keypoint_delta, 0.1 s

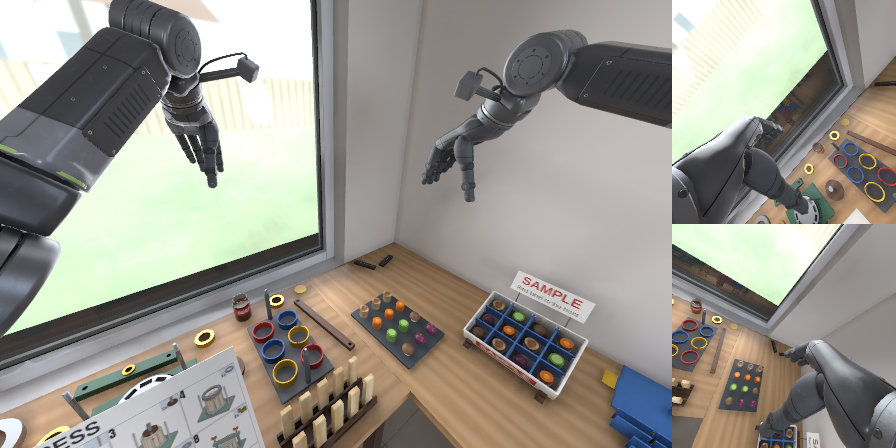R 221 146 467, 0 100 0, -34 0 94, 96, tips 15 -12 123, 21 106 124, 4 106 125, -13 107 122, -28 104 102. L -240 120 470, 0 100 0, 34 0 -94, 96, tips 15 12 123, 21 -106 124, 4 -106 125, -13 -107 122, -28 -104 102. Base. Head -20 26. Camera 718, 0 44 90, 100 0 0

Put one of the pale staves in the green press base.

R500499499500501500500500500 L500499499500501500500501500 B509491442
